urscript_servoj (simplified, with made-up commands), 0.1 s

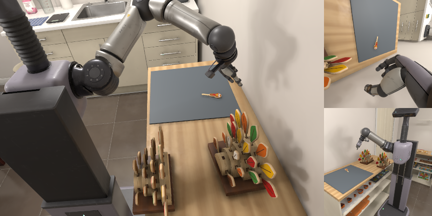R joints 128 30 -108 107 -90 83 7, 86 -603 256, -21 -57 -79, 90 20 -38, 27, tips 13 12 104, 13 67 105, 6 37 62, -9 34 55. Torso joints 826. Base. Camera -519 -384 712, 74 5 -67, -3 -99 -11
servoj([2.2370, 0.5300, -1.8867, 1.8678, -1.5739, 1.4571, 0.1247])
rq_move(169)
set_thumb([0.013, 0.012, 0.104])
set_index([0.013, 0.067, 0.105])
set_middle([0.006, 0.037, 0.062])
set_ring([-0.009, 0.034, 0.055])
set_torso([0.826])
set_base([0.000, 0.000, 0.0000])

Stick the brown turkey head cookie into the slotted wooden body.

servoj([2.2076, 0.5691, -1.7320, 1.7975, -1.5709, 1.4361, 0.4459])
